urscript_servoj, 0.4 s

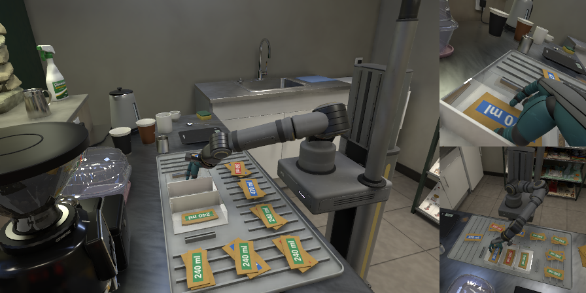R joints 111 -64 104 98 28 44 96, 559 23 27, 42 1 -91, 1 -100 -1, 28, tips 13 12 105, 13 67 105, 5 38 53. Torso joints 497. Base. Camera 632 835 509, -20 -89 -40, -97 24 -3
servoj([1.9346, -1.1207, 1.8118, 1.7096, 0.4920, 0.7714, 1.6757])
rq_move(167)
set_thumb([0.013, 0.012, 0.105])
set_index([0.013, 0.067, 0.105])
set_middle([0.005, 0.038, 0.053])
set_torso([0.497])
set_base([0.000, 0.000, 0.0000])

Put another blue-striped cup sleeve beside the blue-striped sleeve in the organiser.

servoj([1.9497, -1.1190, 1.8195, 1.6914, 0.4894, 0.7907, 1.6667])
rq_move(175)
set_middle([0.005, 0.037, 0.060])
set_base([0.000, 0.000, -0.0002])
